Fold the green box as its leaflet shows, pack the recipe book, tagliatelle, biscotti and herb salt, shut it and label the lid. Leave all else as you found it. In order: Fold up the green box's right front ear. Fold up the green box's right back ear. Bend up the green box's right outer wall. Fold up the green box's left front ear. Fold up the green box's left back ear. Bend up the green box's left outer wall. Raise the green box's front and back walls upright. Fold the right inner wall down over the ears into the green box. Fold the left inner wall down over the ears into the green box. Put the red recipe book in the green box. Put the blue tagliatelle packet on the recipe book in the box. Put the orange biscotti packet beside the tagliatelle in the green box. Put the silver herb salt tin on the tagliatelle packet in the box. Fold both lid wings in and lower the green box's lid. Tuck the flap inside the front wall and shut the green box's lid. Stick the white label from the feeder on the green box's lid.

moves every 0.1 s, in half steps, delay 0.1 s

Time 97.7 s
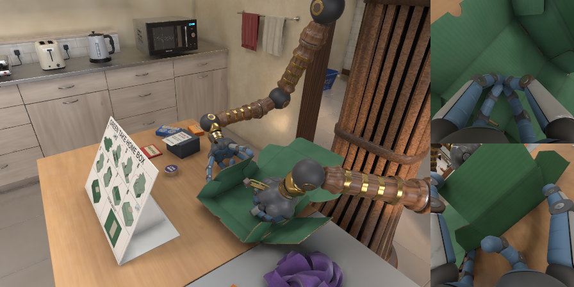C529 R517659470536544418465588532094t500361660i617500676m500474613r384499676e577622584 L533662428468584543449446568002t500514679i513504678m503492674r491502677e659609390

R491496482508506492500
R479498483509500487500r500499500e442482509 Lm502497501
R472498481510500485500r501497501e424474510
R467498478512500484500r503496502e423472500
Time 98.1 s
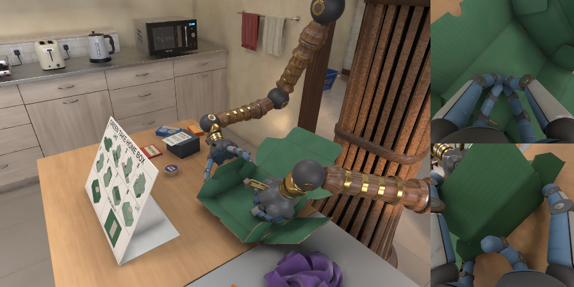C529 R513658465537547420475588540094t500360659i617500676m500474613r382501675e570620583 L533662428468584543449446568002t500514679i513504678m503492674r491502677e659609390

R465498476512502482500r505495503e423472491
R467500476513502480500r509496504
R469504477513502480500 Lr502492499
R480506478509498485500
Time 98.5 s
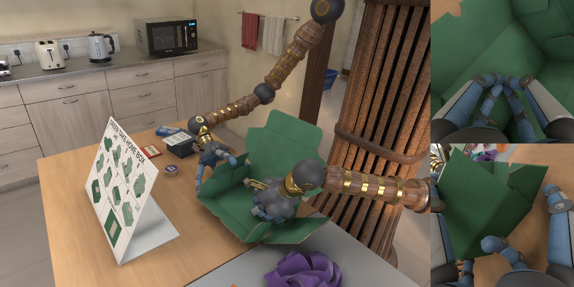C529 R507658461544548424486587547094t500360659i617500676m500474613r382498676e557614581 L533662428468584543449447568002t500514679i513504678m503492674r491502677e659609390

R494504479504490493500
R505502478501484496500t500499500r501502500
R510500477499480496500t500500501r503502501
R510498483498486501500r506502502
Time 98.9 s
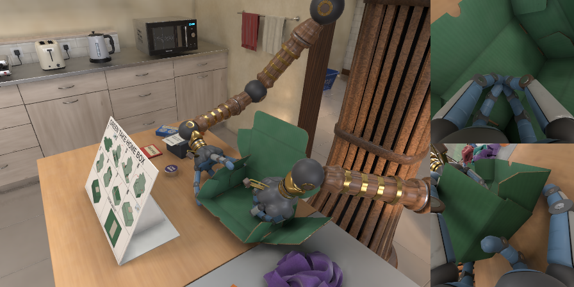C529 R507659456555547430486587547095t500359659i617500676m500474613r381501674e546609575 L533662428468585542449447568002t500514679i513504678m503492674r491502677e659609390

R511496493497494505500r510499504
R513492503486498510500t500499500i500497499r515497506
R517490510472500512500i501494498r513495506
R520486511470502506500
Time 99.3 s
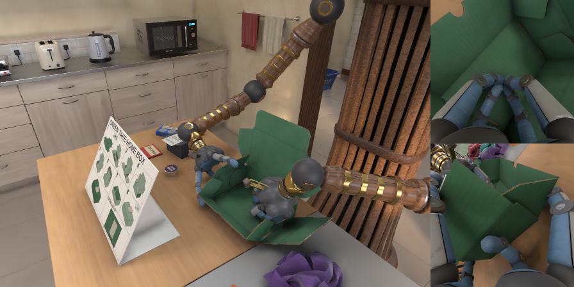C529 R508657456556543429480590539096t500359659i617503676m500474613r385500676e544609573 L533662428468585542449447568002t500514679i513504678m503492674r491502677e659609390

R519480507479500499500t500504501i497496501r497501500
R513482503487500499500t500505501i494497503r494503498 Li497497499
R510490499t500505501i492497505r490502496
Rt500499499r493500496 Lm501497502
